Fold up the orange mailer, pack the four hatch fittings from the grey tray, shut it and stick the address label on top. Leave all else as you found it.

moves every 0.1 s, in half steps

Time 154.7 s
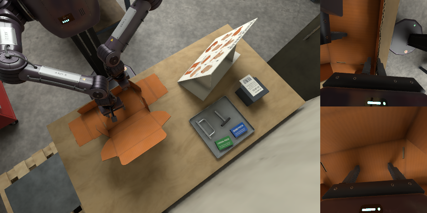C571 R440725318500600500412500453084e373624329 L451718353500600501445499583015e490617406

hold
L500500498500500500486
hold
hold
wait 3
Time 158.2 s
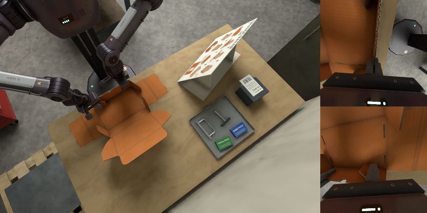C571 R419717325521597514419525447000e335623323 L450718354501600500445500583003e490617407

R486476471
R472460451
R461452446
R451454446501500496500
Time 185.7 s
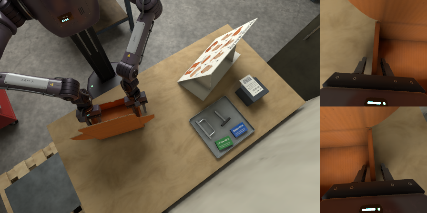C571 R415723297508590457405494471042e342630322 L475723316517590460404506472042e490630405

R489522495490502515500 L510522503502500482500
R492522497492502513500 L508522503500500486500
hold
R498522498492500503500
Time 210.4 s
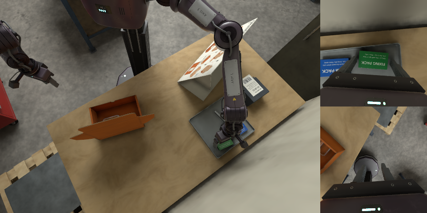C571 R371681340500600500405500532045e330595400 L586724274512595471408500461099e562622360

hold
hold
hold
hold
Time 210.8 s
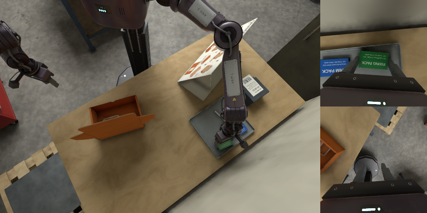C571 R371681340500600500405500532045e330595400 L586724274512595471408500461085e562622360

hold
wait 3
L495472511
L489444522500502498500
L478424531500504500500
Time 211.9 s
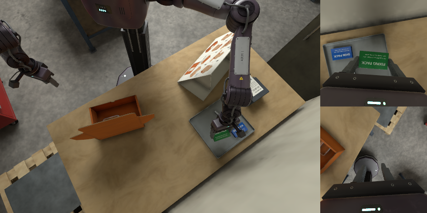C571 R371681341500600500405500532045e330595400 L574704284510595470404500471084e574613375

L403486530502518500500e503492508
L399490531500520500500e498490502
L399490533500520502500
L402490534500522502500
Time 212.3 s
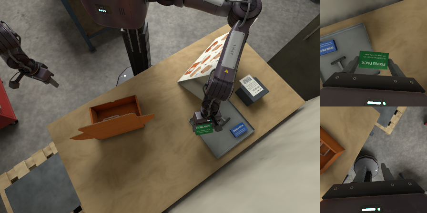C571 R371681340500600500405500532045e330595399 L552702290505595469401501486084e575612377

L404490536500524500500
L408494542500528500500
L413496547500532500500
L418498551500534500500
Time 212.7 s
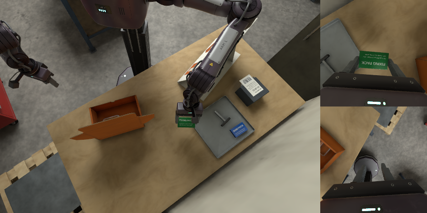C571 R371681340500600500405500532045e330595399 L531701298499595469400501507084e575612377

L420498552500534502500e495494493
L418496553500534502500
L418496553500536500500
L418498555500536500500
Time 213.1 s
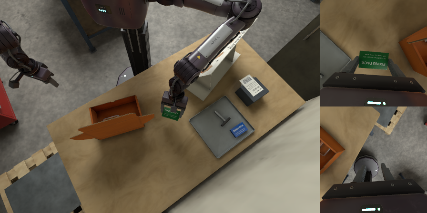C571 R371681340500600500405500532045e330595399 L513700309490595470406501534084e574611375

L420498552500536500500
L420498552500534500500
L419498548502534502500e473492459
L424498534500536502500e466488454
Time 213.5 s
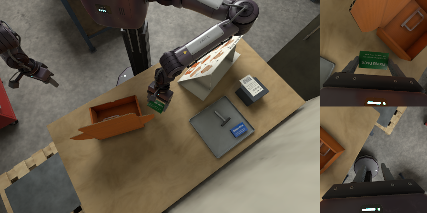C571 R371681340500600500405500532045e330595399 L495700320482595474418500557084e570611369

L430498517500536500500
L434500502500536500500
L436500486500536500500
L437502482500534500500
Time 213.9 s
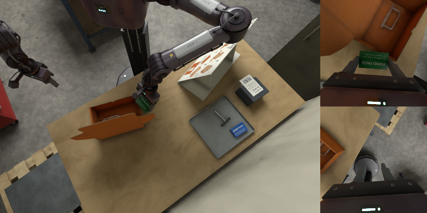C571 R371681340500600500405500532045e330595399 L479701320476595480438501578084e561609358

L437500480500534502500
L437500480500536502500
L439504481500534500500
L448514484498528500500e445500465
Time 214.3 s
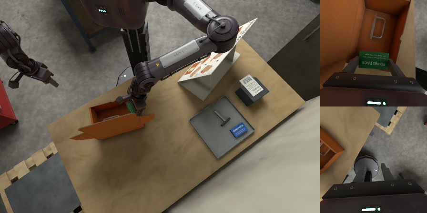C571 R371681340500600500405500532045e330595399 L465702315472595488461500592084e550609349

L456530487498522500500e450506470
L471554492500514500500e457524475
Re503500494 L483572496e466538482
L492570499e472538487
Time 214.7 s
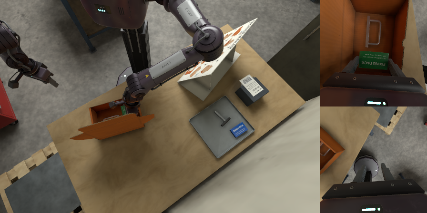C571 R371681340500600500405500532045e330595400 L457713313471595492472500596084e540614343

L496558500498500502500
L500540502
L502526504498500500511
L502512502
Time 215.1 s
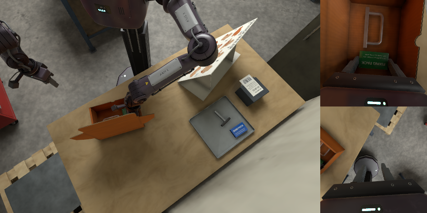C571 R371681340500600500405500532045e330595400 L457723313470595491472501596084e538619342

hold
hold
hold
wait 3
L504500501
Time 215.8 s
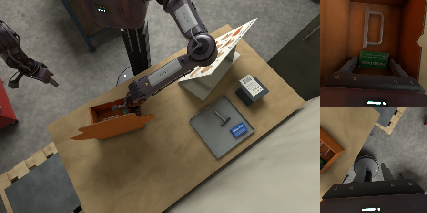C571 R371681340500600500405500532045e330595399 L457724312470595491472501596095e538619342

hold
L504498501
hold
hold
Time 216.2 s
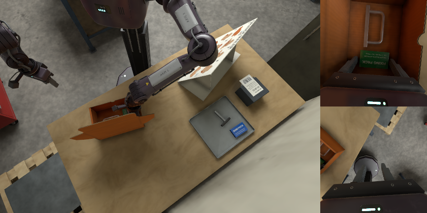C571 R371681340500600500405500532045e330595399 L457724312470595491472501596095e538619342

L509472505
L519442508
Re503502494 L528420511e534456516
L534412514e539452521
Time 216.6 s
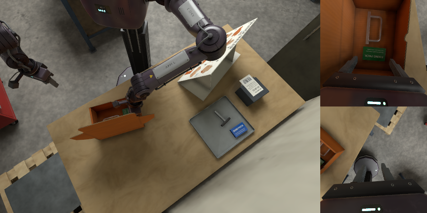C571 R371681340500600500405500532045e330595400 L462711314470595490472501596095e544613345

L549426520502496500500e552462532
L566448526502494500500
L584474530500492500500
L596490530500492500500
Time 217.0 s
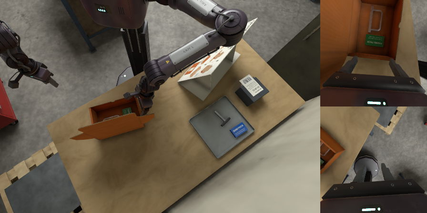C571 R371681340500600500405500532045e330595399 L477701320470595489467501594095e559608355

L601496520502490500500
L599498502500490500500
L596498476500490500500
L591500456500490500500
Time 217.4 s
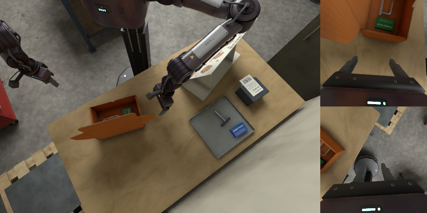C571 R371681341500600500405500532045e330595399 L497701319471595487460500592095e572610371

L590500446500490498500e511496521
L590500446500490498500
L590496444500490500500
L592498446500490500500
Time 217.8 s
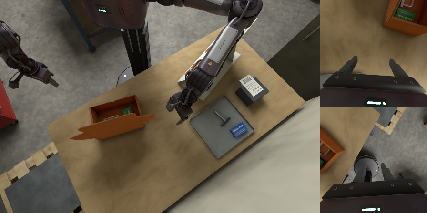C571 R371681340500600500405500532045e330595399 L520701305472595485453500588095e575610376

L592498448500488498500
L591500450500486498500
L590500461500476500500
L592500474500462500507
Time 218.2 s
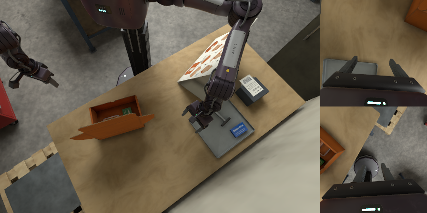C571 R371681340500600500405500532045e330595399 L541701295475595481439499580095e575611377

L594500490498448498500
L595502502498440498505
L596502506500436500500
L593502504500436500500
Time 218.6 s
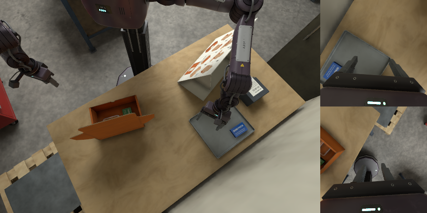C571 R371681341500600500405500532045e330595400 L562702295486595472410500544095e579613385

L593504502500436498500
L595504504500436498500
L596502506500436500500
L596500508500438500500
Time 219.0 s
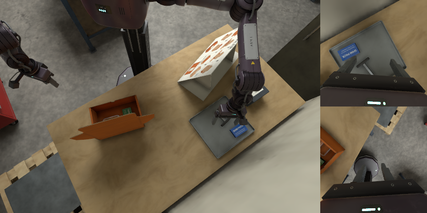C571 R371681340500600500405500532045e330595399 L584703296501595469400500496100e580614389

L596502508500438498500e497496490
L592502509500438498500e494494483
L577500506500446498500e491496479
L559500507500460498500e491498479
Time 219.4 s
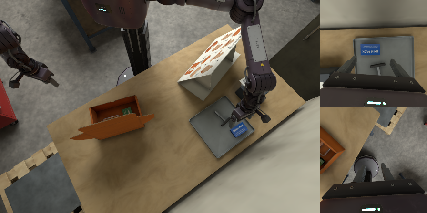C571 R371681340500600500405500532045e330595399 L603704297515595473411500454100e579614386

L531498504500478500500e494498485
Le497498490
hold
hold
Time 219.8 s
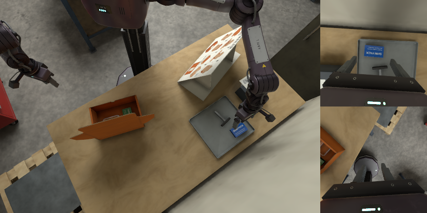C571 R371681340500600500405500532045e330595399 L606704297516595474414500448100e579614385

hold
L500498502
L502510498
L503530494
L505548489
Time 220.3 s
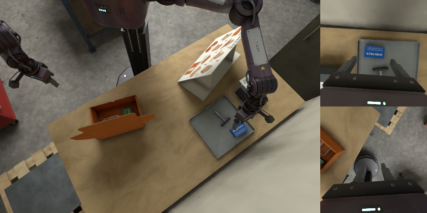C571 R371681340500600500405500532045e330595399 L606707296516595474414500448100e578614382

L506560485
L506558485
L505546489
L503534492
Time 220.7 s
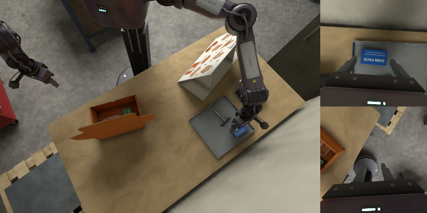C571 R371681340500600500405500532045e330595399 L608720293516595474414500448100e573618374

L501524496
L500514498
hold
hold
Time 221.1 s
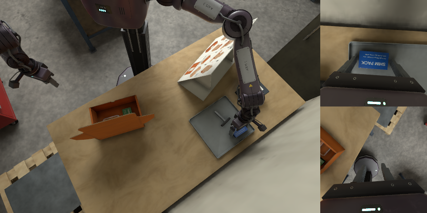C571 R371681340500600500405500532045e330595399 L609724292516595474414500448100e571621371

L500496504498500500472
hold
hold
hold
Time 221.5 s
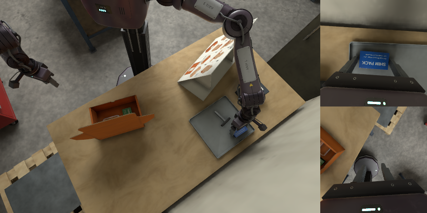C571 R371681340500600500405500532045e330595399 L609724292516595473414500448088e572620372

hold
hold
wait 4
L494496503
hold
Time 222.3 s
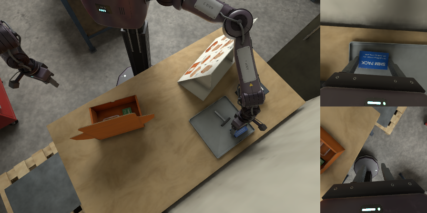C571 R371681340500600500405500532045e330595399 L609724292516595473414500448084e572620372

hold
hold
L493470511
L484440518500502498500e522468532
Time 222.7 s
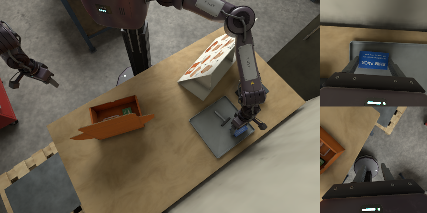C571 R371681340500600500405500532045e330595399 L608720293516595473414500449084e573619374

L471420524500506500500
L455416526500512500500
L434432520502518500500
L414456509502526500500
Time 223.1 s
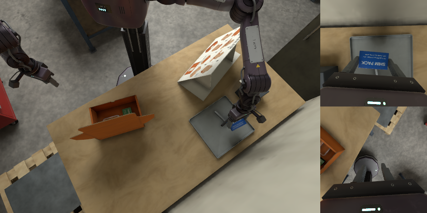C571 R371681341500600500405500532045e330595399 L596705297513595472409500459084e579614386

L399476498500530500500
L391488496500532500500
L389492496500534500500
L389492498500534502500
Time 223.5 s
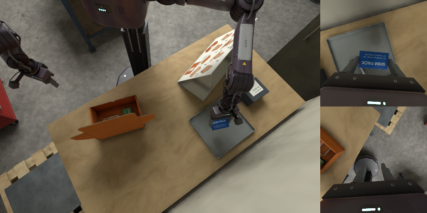C571 R371681340500600500405500532045e330594399 L572702295506595469401501483084e580613387

L391492498500534502500
Re502500498 L391492498500534500500e488490467
L391492498500534500500e483486462
L391490499500534500500
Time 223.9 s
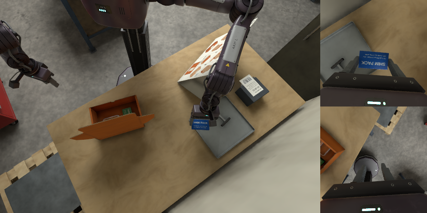C571 R371681340500600500405500532045e330595399 L548701294498595469400501509084e577612382

L397492515500534500500
L401494531500536500500
L407496544500536502500
L412496553500536502500
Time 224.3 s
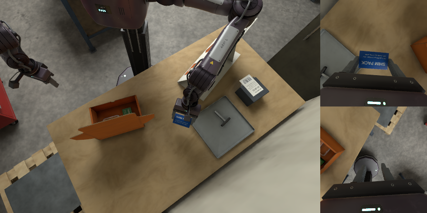C571 R371681340500600500405500532045e330595399 L529701299490595471405501533084e576611378

L414496557500536500500
L414498557500536500500e490492483
L412498557500538502500e487490477
L412496555500538502500e485490474
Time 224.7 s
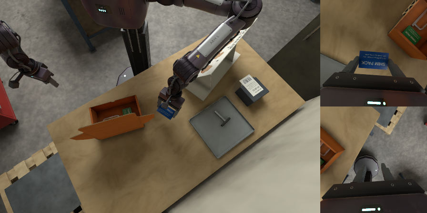C571 R371681340500600500405500532045e330595399 L507700313481595475421500561084e574610376

L414498557500536500500
L414496553500536500500
L410498535500536500500
L407500514500536500500
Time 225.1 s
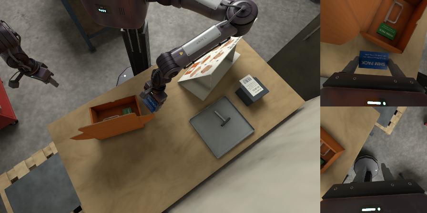C571 R371681341500600500405500532045e330595399 L487700322475595481441501581084e568609366

L404502490500536502500
L402504474500536502500e420490425
L404508470500534500500e415492430
L414514470498528500500e416502442
